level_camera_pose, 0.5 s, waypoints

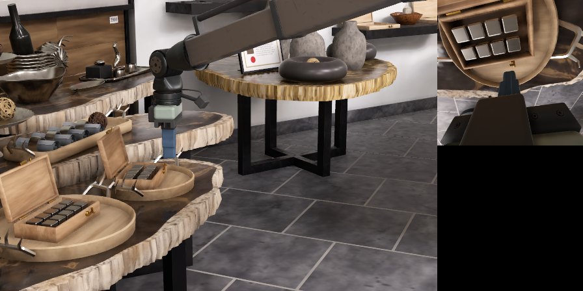R -124 435 1625, 0 100 0, 14 0 99, 0. Camera 517, 0 25 97, 100 1 0
R469609656500600500514500599000

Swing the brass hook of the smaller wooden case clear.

R470614660500600499514501599001
